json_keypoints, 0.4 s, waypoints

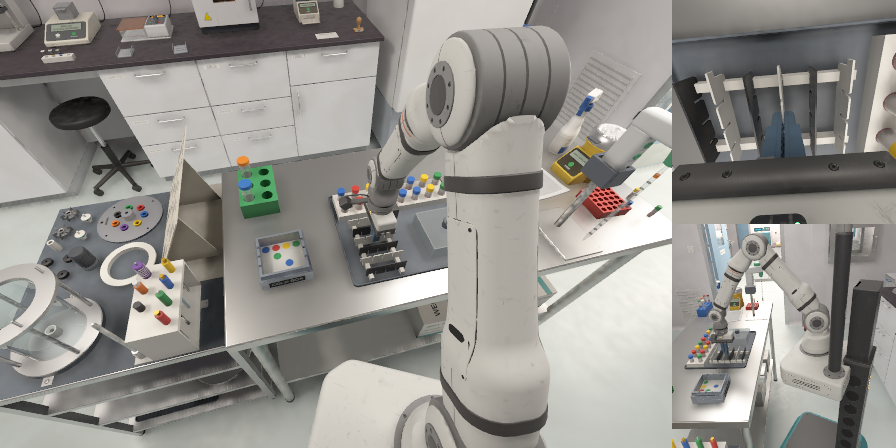R 503 175 39, 0 0 -100, 90 44 0, 1. Base. Head 13 51. Camera -2 167 700, 61 14 -78, 23 -97 0
{"arm": {"points": [502.6, 174.5, 159.0, 493.4, 170.4, 39.0, 512.2, 179.8, 39.0]}, "base": [0.0, 0.0, 0.000], "head": [0.227, 0.890]}

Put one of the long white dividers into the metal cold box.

{"arm": {"points": [502.0, 175.9, 185.3, 493.1, 172.0, 65.2, 511.4, 181.1, 65.3]}, "base": [0.2, 0.0, 0.000], "head": [0.220, 0.885]}
